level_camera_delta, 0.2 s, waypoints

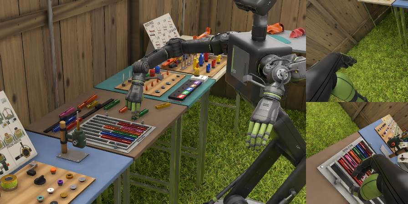R -64 889 1969, -6 100 1, -20 0 -98, 19, tips 15 30 125, 24 64 126, 6 64 126, -10 41 63, -21 38 57. L 358 695 1352, 0 100 0, 55 0 84, 96, tips 15 12 123, 21 -106 124, 4 -106 125, -13 -107 122, -28 -104 102. Base. Camera 1753, 1 39 92, 100 -1 0

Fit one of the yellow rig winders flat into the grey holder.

R522500544500484499500t500500500i500500500m500500500r500500502l500500501 L500500501500500500500 B500500500
